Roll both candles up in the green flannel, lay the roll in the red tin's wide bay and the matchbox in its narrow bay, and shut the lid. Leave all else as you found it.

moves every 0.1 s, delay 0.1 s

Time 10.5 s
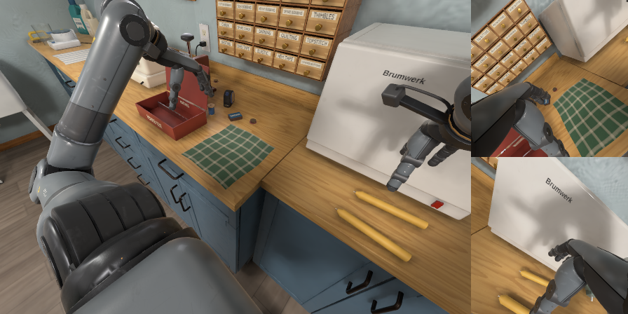C545 R581565314500600500574500568096t517487622i529606624m506607625r482607621e613543227 L470563376500600500427499432096t517513622i529394623m506393625r482393621e410579316 E548545

hold
R501502500t500506502i499494501m500494500r501494500
R503505500501499499500t500511502i499489501m500488500r501488500
R505508500t500511501i499489501m500488500r501488500
R505510500502498498500t500512500i499488500m500488500r501489500
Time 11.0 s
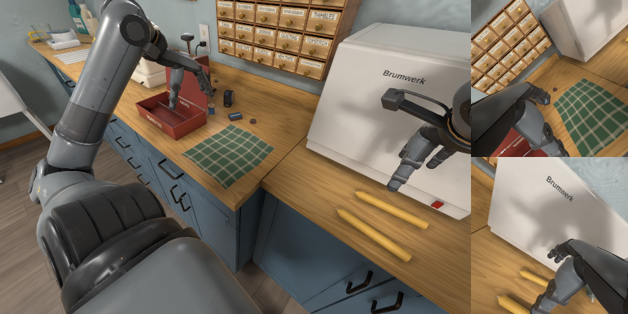C545 R582566314501600501573499568087t517495624i528597625m506599625r483598621e613543226 L470563377500600500427499432096t517513622i529394623m506393625r482393621e410579316 E548545

R507512500503498498500t500510500i499488500m500488500r501488500
R508515500503498498500t500511500i499489500m500488500r501488500
R509517500503497497500t500513500i499489500m500488500r501488500
R511518500503497497500t500512500i499489500m500488500r501489500
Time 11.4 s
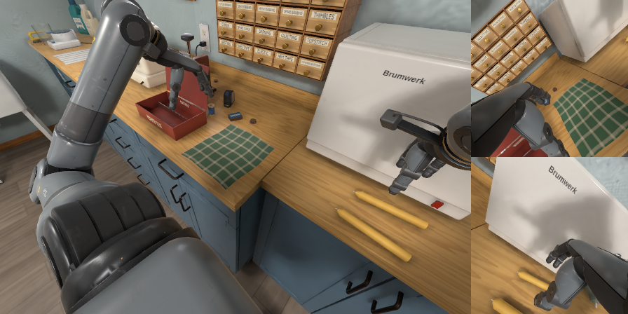C545 R585572315504600505571494570060t517507624i527584625m506585625r484584621e614546223 L470563377500600500427499432096t517513622i529394623m506393625r482393621e410579316 E548545

R510518500503497497500t500510500i500495500m500495500r500495500
R511519500504497497500t500502500i500496500m500495500r500496500
R510520500504497497500t500502500m500498500r500498500
R511519500503497497500i500497500
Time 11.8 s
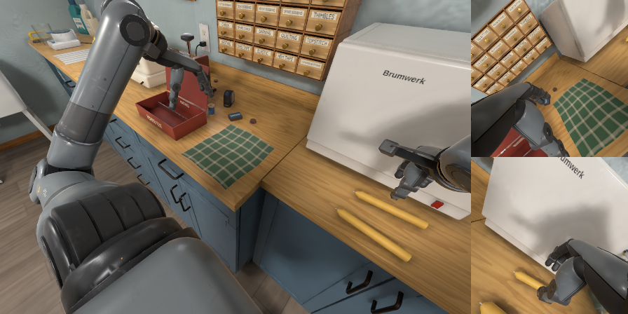C545 R590580315508599510567487573042t517517624i526576625m506576625r485576621e616550217 L470563377500600500427499432096t517513622i529394623m506393625r482393621e410579316 E548545

R510519500503497497500t500507499i500494499m500497499
R510519500504498496500t500502500i500498500m500499500
R509517500504498497500i500501500m500501500
R509516500503498498500t500498500m500501500
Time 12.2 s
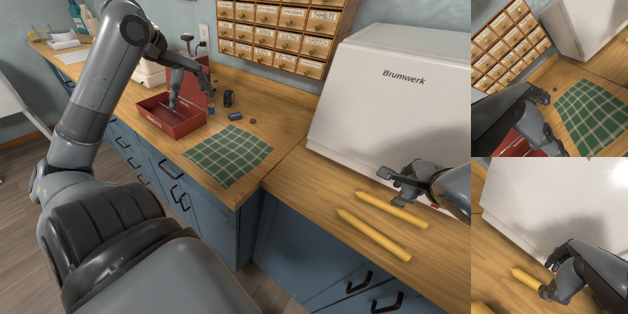C545 R594589316513598516563480575035t517521623i526572625m506573624r485575621e617554211 L470563377500600500427499432096t517513622i529394623m506393625r482393621e410579316 E548545

R508514500502498498500m500501500
R507512500502498498500
R505508500502498498500e500508493
R503507500
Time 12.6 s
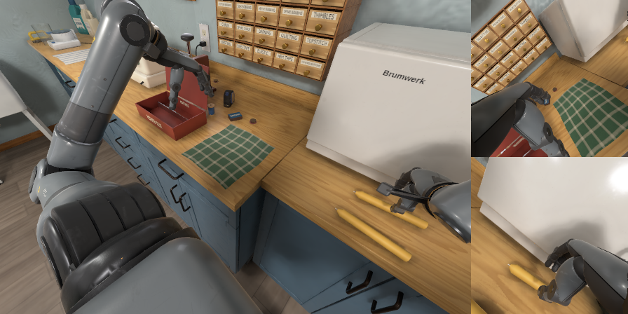C545 R598594316515597519560476576039t517519623i526574625m506575624r485575621e617556208 L470563377500600500427499432096t517513622i529394623m506393625r482393621e410579316 E548545

R502504500501499499500
hold
hold
R500501501
R501507502
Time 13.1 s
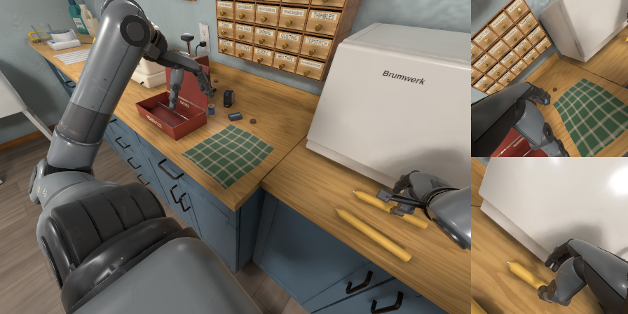C545 R599596316516597521559474576039t517519623i526574625m506575624r485575621e617558206 L470563377500600500427499432096t517513622i529394623m506393625r482393621e410579316 E548545

R502514503
R502518503
R502520502
R502518502
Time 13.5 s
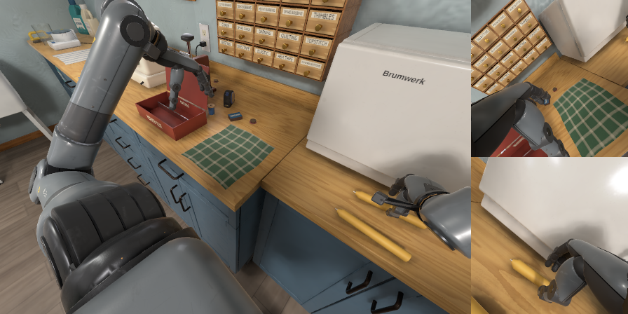C545 R599601317516597521559474576039t517519623i526574625m506575624r485575621e617561207 L470563377500600500427499432096t517513622i529394623m506393625r482393621e410579316 E548545

R502514501
hold
R501506500
Rt500498501
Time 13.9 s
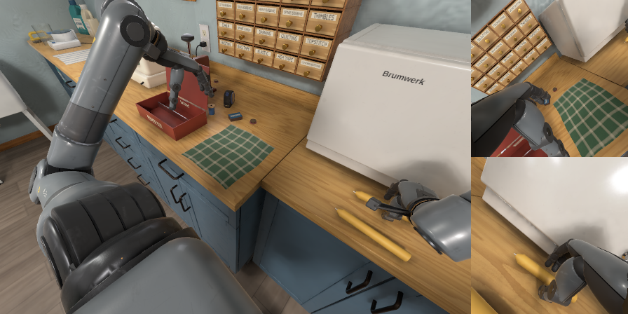C545 R600606318516597521559474576037t517521623i526574625m506575624r485575621e617563207 L470563377500600500427500432096t517513622i529394623m506393625r482393621e410579316 E548545

hold
Rt500501501i500497500m500498500r500497500
R501503500t500504500i500495500m500495500r500495500
R501500501r500495500
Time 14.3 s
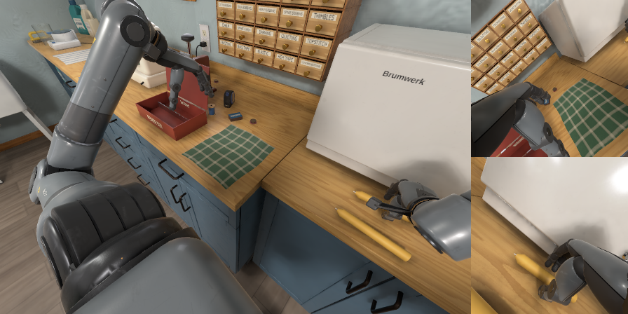C545 R600606318515597520559474577035t517521624i526572625m506573624r485573621e617562207 L470563377500600500427500432096t517513622i529394623m506393625r482393621e410579316 E548545

R502500501t500505500i500495500m500495500r500495500
Rt500504500i500495500m500495500r500494500
Rt500504500i500495500m500495500r500494500
R499500499t500504500i500495500m500495500r500494500
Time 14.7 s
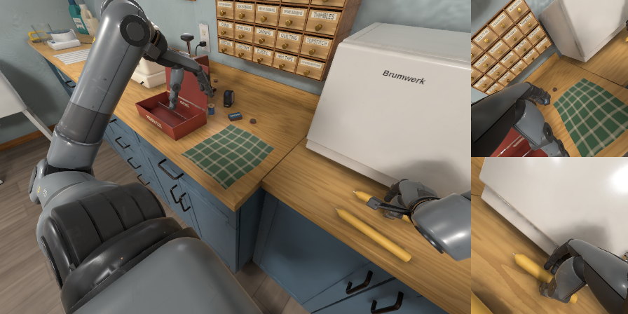C545 R600606318516597520559474576025t517526624i525567625m506567624r486567621e617562207 L470563377500600500427499432096t517513622i529394623m506393625r482393621e410579316 E548545

R500501500t500504500i500495500m500495500r501494500
Rt500504500i499495500m500495500r501494500
Rt500499500i500499500m500495500r501494500
Rt501506499i500497499m500500499r500498499
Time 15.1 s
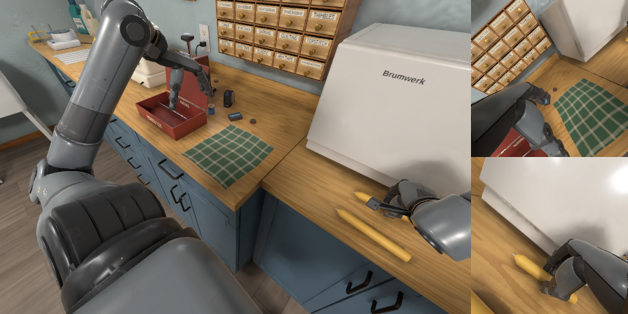C545 R600606318516597521559474576018t517528624i525562625m506562625r486561622e617562207 L470563377500600500427499432096t517513622i529394623m506393625r482393621e410579316 E548545

Rt501512497i500495498m500499499r500497499
Rt502518494i499492497m500498498r500497499
Rt501517495r500498499
Ri499491497m500496498r500497499
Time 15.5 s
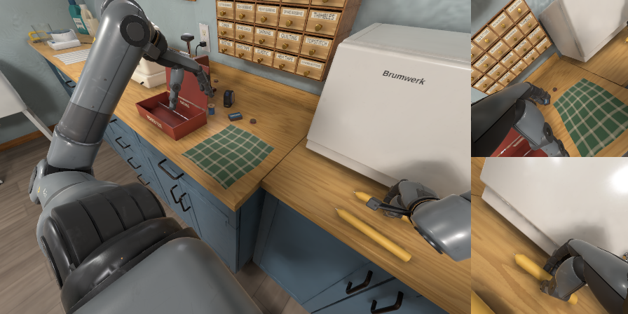C545 R600606318516597521559474576016t517530623i525562625m506562624r486560622e617562207 L470563377500600500427499432096t517513622i529394623m506393625r482393621e410579316 E548545

R499498500r500496499
R498488498m500496499r500497499
R497476497499501501500r500497499
R495464494496503503500
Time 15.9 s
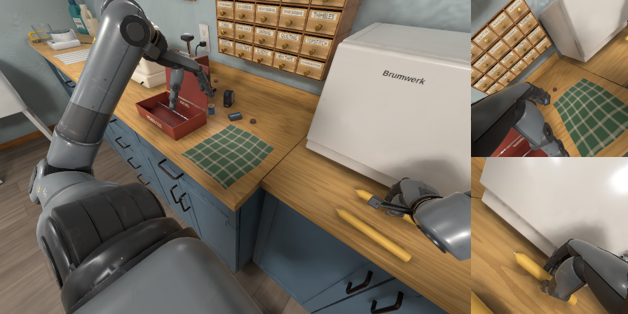C545 R599602317516597520559474576015t517530623i525562625m506562624r486560621e617562207 L470563377500600500427499432096t517513622i529394623m506393625r482393621e410579316 E548545

R492458492494504505500
R492462492494504505500
R495473494495503504500
R498486497497502502500
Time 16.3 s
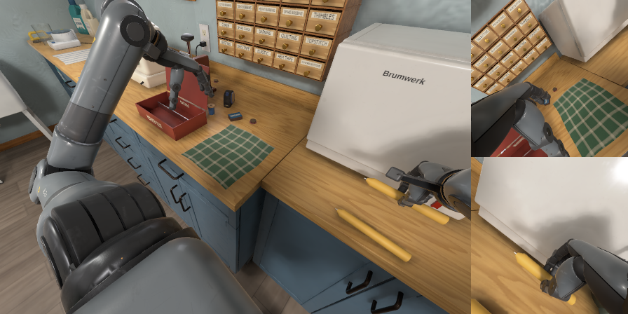C545 R596587314510599512565484575015t517530623i525562625m506562624r486559621e617554209 L470563377500600500427499432096t517513622i529394623m506393625r482393621e410579316 E548545

hold
hold
hold
B497500497
B488500490
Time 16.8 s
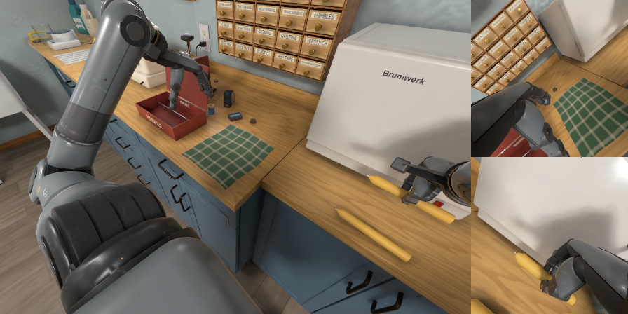C545 R596585313509599510566486574015t517530623i525562625m506562624r486559621e617552211 L470563377500600500427499432096t517513622i529394623m506393625r482393621e410579316 E548545

R499499498 B476500478
L498498497 B464501466
R498497495 L498497496 B453502455
B445503449
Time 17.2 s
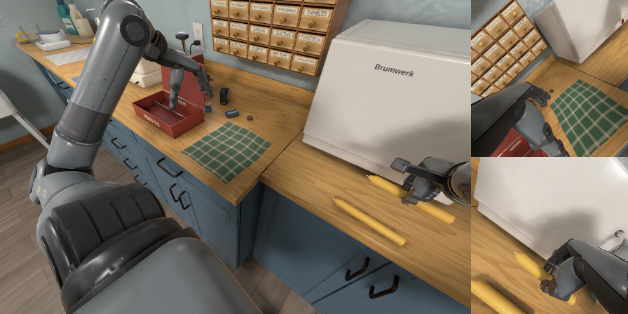C545 R596585313509599510566486574015t517530623i525562625m506562624r486559621e614552205 L470563376499600499427499432096t517513622i529394623m506393625r482393621e409578315 E547545

L500500498 B440503446
B437503445
L499500500 B436503445
B438503446
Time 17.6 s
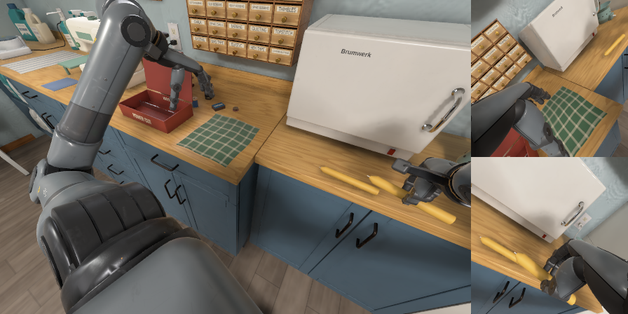C545 R596585313509599511566486574015t517530623i525562625m506562624r486559621e617552210 L470563376499600500427499432096t517513622i529394623m506393625r482393621e409579316 E547545

B445503450
B453502458
L501502503 B461502467
B473501478
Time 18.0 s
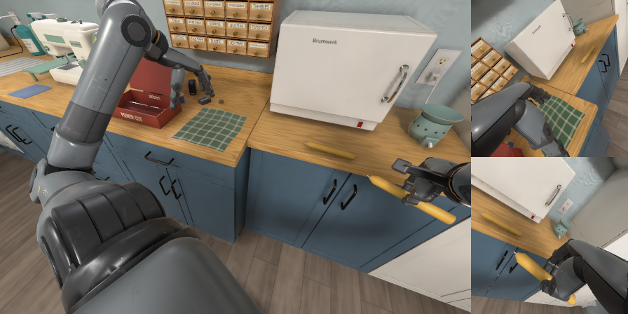C545 R596584313509599511566486574015t517530623i525562625m506562624r486559621e618552211 L471562377500600500427500432096t517513622i529394623m506393625r482393621e410578317 E548545

L500501502 B486501488
R501501503 L500501502 B497501500
B502501509
L501501502 B504501519
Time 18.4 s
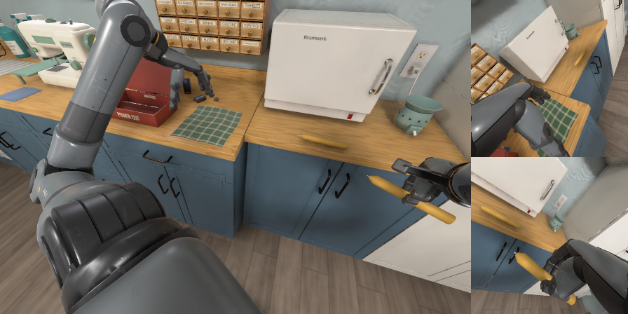C545 R596584313510599511566485574015t517530623i525562625m506562624r486559621e618552211 L470563377500600500427500432096t517513622i529394623m506393625r482393621e410579317 E548545

B506501528
R497498499 B507501537
L498500500 B509501546
B511501553
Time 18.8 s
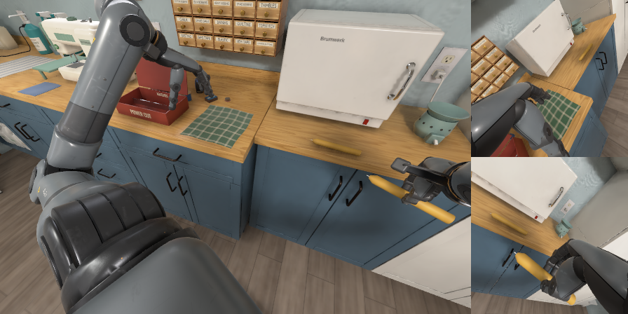C545 R596584313509599511566486574015t517530623i525562625m506562624r486559621e617552211 L470563377500600500427499432096t517513622i529394623m506393625r482393621e410579316 E548545

R500501502 B512501560
B513501565
R499499500 B514501571
B515502574
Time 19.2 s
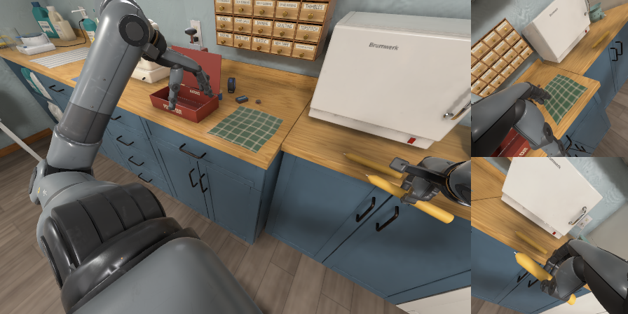C545 R595585314509599510566486574015t517530623i525562625m506562624r486559621e617552211 L469563376500600500427499432096t517513622i529394623m506393625r482393621e409579316 E548545

L499500500 B515502577
B515502579
B515502580
B516502579
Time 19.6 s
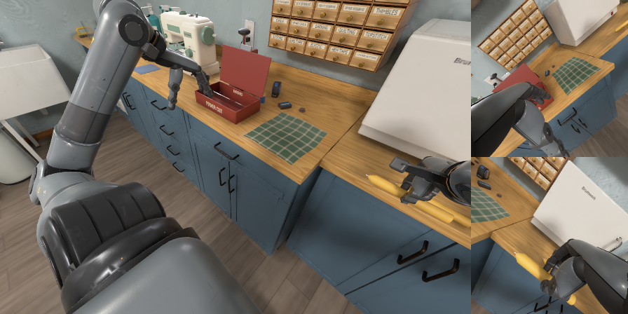C545 R595585314509599510566486574015t517530623i525562625m506562624r486559621e617552211 L469563376500600500427499432096t517513622i529394623m506393625r482393621e409579316 E548545

B516502577
B514502572
Rt503515496 B513502568
B512502565
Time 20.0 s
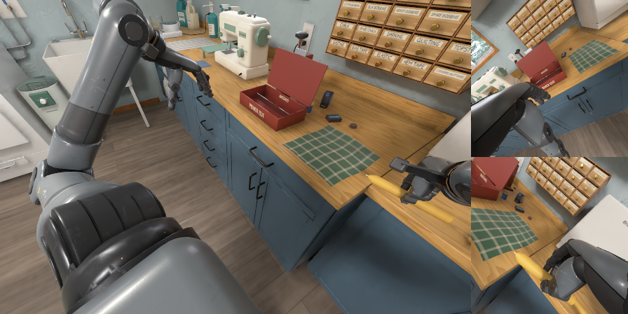C545 R595585313509599510566486574015t517530623i525562625m506562624r486559621e618552214 L469563376500600499427499432096t517513622i529394623m506393625r482393621e408579314 E548545

B511502559
B510502551
L501500500 B508501543
B506501535
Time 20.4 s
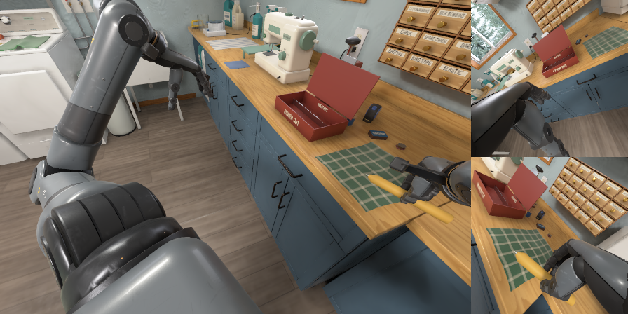C545 R596585314509599510566486574015t517530623i525562625m506562624r486559621e617552211 L469563376500600500427499432096t517513622i529394623m506393625r482393621e410579316 E548545

B505501527
R500499498 L500499499 B503501518
R501500498 L502500500 B501501508
hold
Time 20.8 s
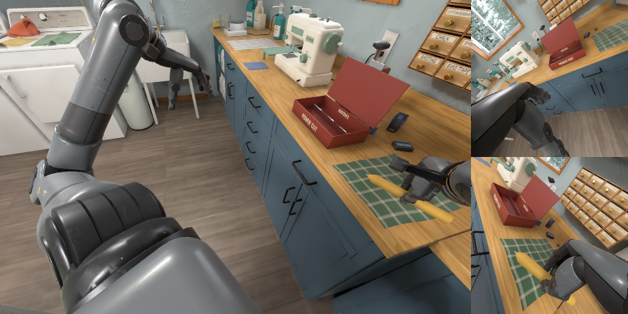C545 R596584313509599510566486574015t517530623i525562625m506562624r486559621e617552211 L470563377500600500427499432096t517513622i529394623m506393625r482393621e410579316 E548545

hold
L500499499
Rt501515495r500498499
hold
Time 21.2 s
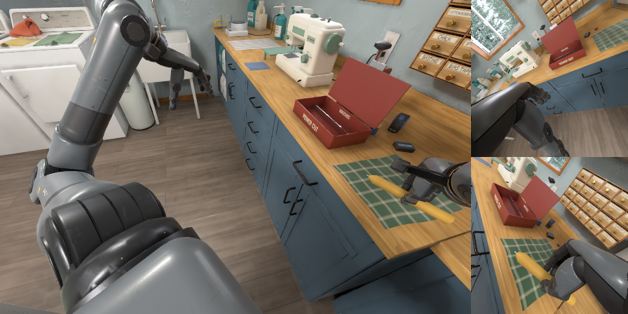C545 R596585313509599511566486574015t517530623i525562625m506562624r486559621e617552211 L470563377500600500427499432096t517513622i529394623m506393625r482393621e410579316 E548545

hold
hold
B500500500 E499500
E485500
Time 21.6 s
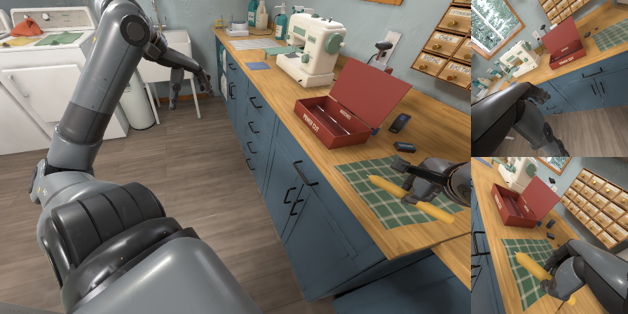C545 R596585313509599511566486574015t517530623i525562625m506562624r486558621e617552210 L470563376500600500427499432096t517513622i529394623m506393625r482393621e410579316 E547545

E459500
E425500
E394501
E372501
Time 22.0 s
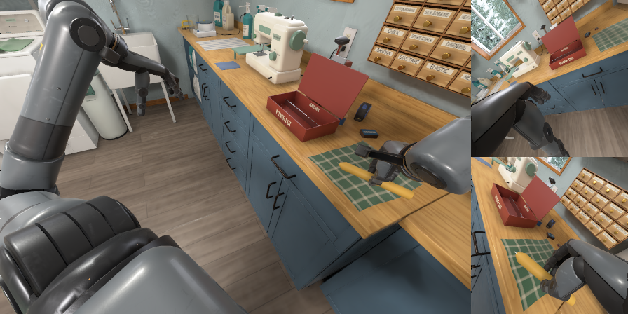C545 R572585335506599513544486589015t517530623i525562625m506562624r486558621e619552241 L434563364500600499447499415096t517513622i529394623m506393625r482393621e392579290 E532545

E365501
E370501
E391501
E423500
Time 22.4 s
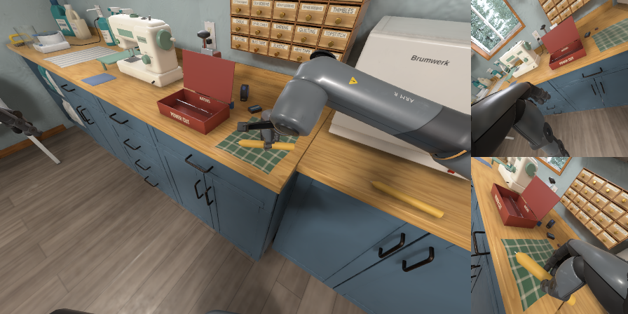C545 R515585357499599514496486599015t517530623i525562625m506562624r486558621e601552298 L380563315500600499494499400096t517513622i529394623m506393625r482393621e378579230 E504545

hold
hold
hold
hold
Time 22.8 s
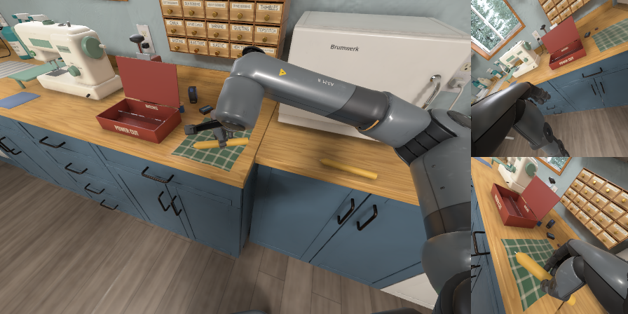C545 R490585357497599514476486596015t517530623i525562625m506562624r486558621e587552316 L366563290500600499515499401096t517513622i529394623m506393625r482393621e382579206 E492545

hold
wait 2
R498502510499505500500
R496505521498510500500
R494507528497513500500
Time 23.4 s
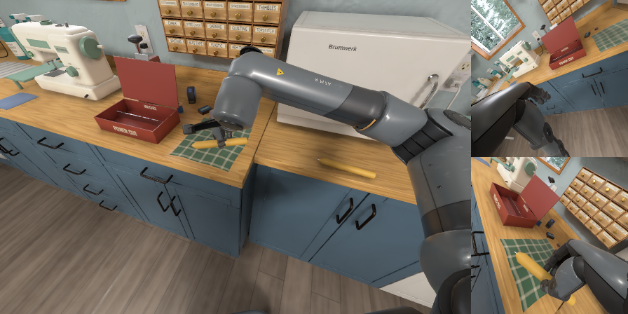C545 R489585359497599513479487597015t517530623i525562625m506562624r486558621e585552317 L366563289500600499515499401096t517513622i529394623m506393625r482393621e382579206 E492545

R493508532496515500500t500515496m500496498r500499500
R493509534496516500500
R494508534497516500500
R494508534497516501500
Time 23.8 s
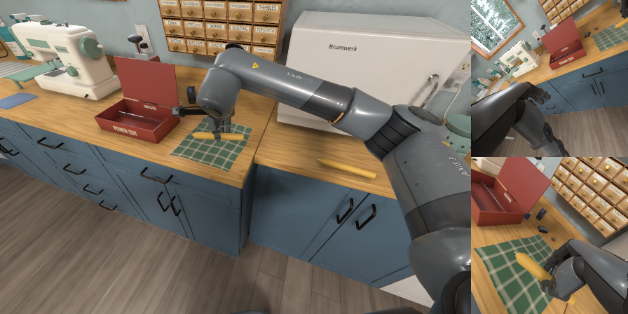C545 R487589372499600507500493600015t516530623i525562625m506562624r486559621e574552321 L366563289500600499515499401096t517513622i529394623m506393625r482393621e382579205 E492545

R493508534497516501500
R493512533497516500500
R494516530498514500500
R497521519499509500500
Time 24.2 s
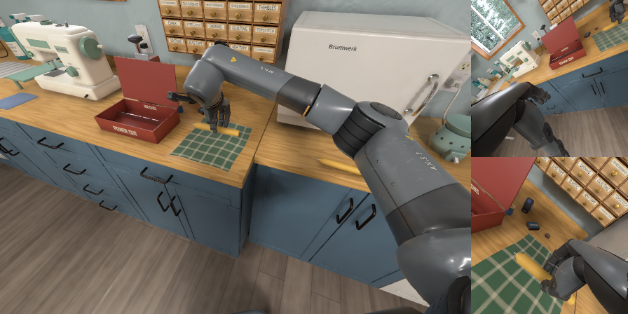C545 R483594388500600501527499596015t516530623i525562625m506562624r486559621e556553324 L366563289500600499515499401096t517513622i529394623m506393625r482393621e382579205 E492545

R499525509500505500500e490513499
R500524502500503500500
R500519500
R500511500
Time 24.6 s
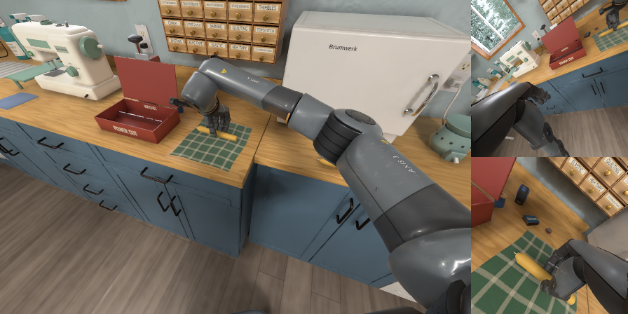C545 R483603392500600500534500594015t516530623i525562625m506562624r486559621e553557324 L366563289500600499515499401096t517513622i529394623m506393625r482393621e382579205 E492545

hold
hold
hold
Rt502511497i500493498m500497499
Rt501504499i500498499m500499499r500499500
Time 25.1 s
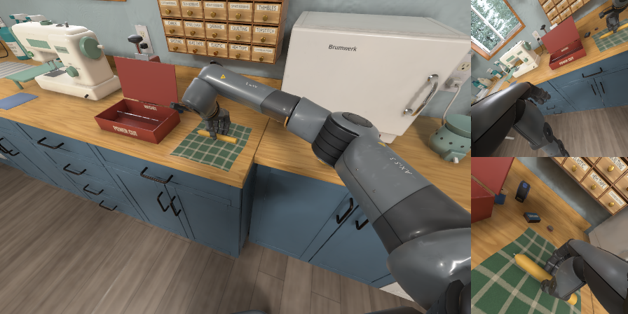C545 R483605392501600500535500594015t516530623i525562624m506562624r486559621e553558324 L366563289500600499515499401096t517513622i529394623m506393625r482393621e382579206 E492545

Rt500499500i500501500m500501500r500501500
R500501500t500499500i500501500r500502500
Rt500498500i500502500m500502500r500503500
Rt500498500i500503500m500503500r500503500
R500501499t500495500i501506500m500506500r499507500
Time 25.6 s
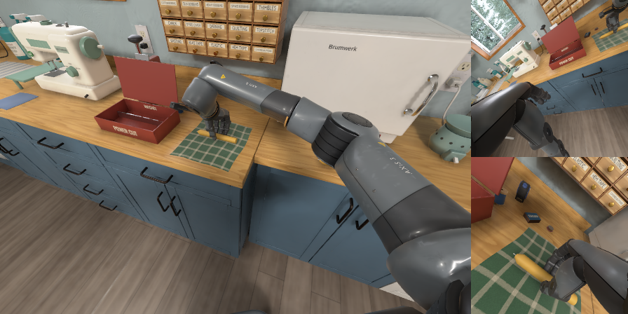C545 R483605392501600500535500594019t516528624i525564625m506563624r486561621e553557324 L366563289500600499515499401096t517513622i529394623m506393625r482393621e382579206 E492545

Rt500490500i501511500m500511501r499510500
Rt500492500r499511500
Rr499508500
hold
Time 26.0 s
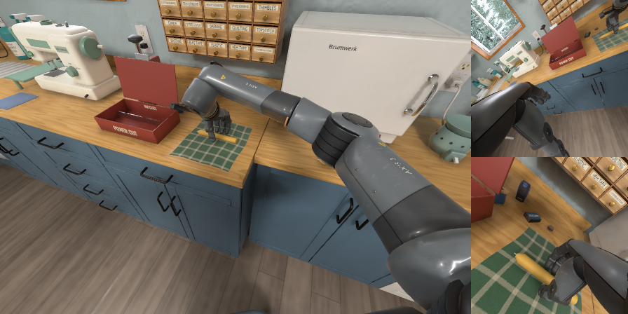C545 R483606392500600500534500594038t516519624i526574625m506574625r485572621e553558324 L366563289500600499515499401096t517513622i529394623m506393625r482393621e382579205 E492545

Rr500502500
hold
R500499500t501500500
R500497500
R500487500
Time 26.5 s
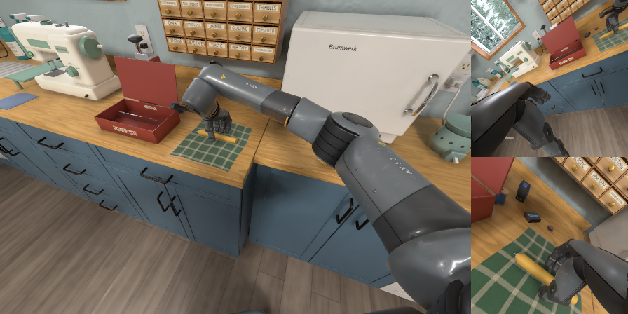C545 R483605392500600500534500594040t517518624i526575625m506575625r485575621e553558324 L366563289500600499515499401096t517513622i529394623m506393625r482393621e382579205 E492545

R502476499
R511468496
R522467492500501500500
R536479487
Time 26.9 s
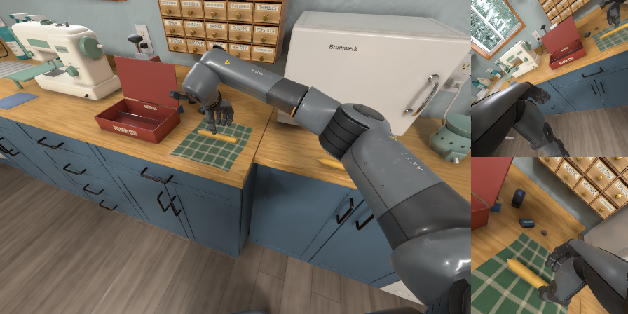C545 R486595391500600500535500594040t517518624i526575625m506575625r485575621e556553324 L366563289500600499515499401096t517513622i529394623m506393625r482393621e382579205 E492545

R546493482500501500500e549503492
R550500481499502500500e552507488
R551501481
R550501481499501500500
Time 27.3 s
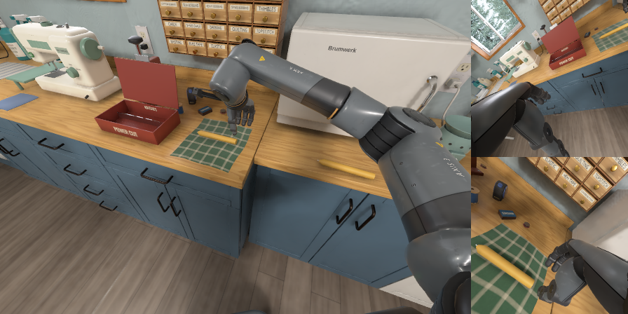C545 R505591383500600500537500593040t517518624i526575625m506575625r485575621e574553321 L366563289500600499515499401096t517513622i529394623m506393625r482393621e382578205 E492545

R549499481
R550500480499501500500
R552501480499502500500
R550501481
